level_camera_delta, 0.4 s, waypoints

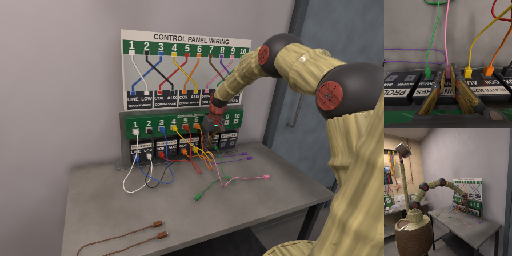R 118 523 983, -9 98 20, -91 0 -42, 13. Base. Camera 612, 3 40 92, 100 -8 0

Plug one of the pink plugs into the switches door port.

R500500502500500500487 B501500500
